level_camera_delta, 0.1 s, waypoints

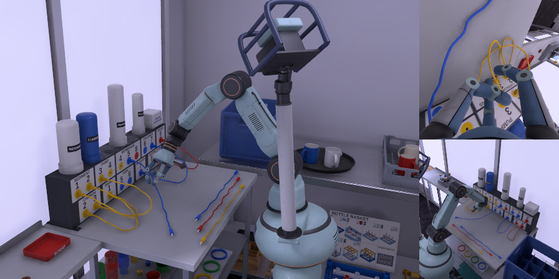R -221 764 1630, -39 80 -45, -64 -59 -50, 28, tips 0 28 102, 16 9 146, -17 9 147. Base. Camera 889, 1 33 94, 100 -2 0

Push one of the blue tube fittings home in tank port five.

R540533414509445500499t500500500i500499500m500500500 B500500500
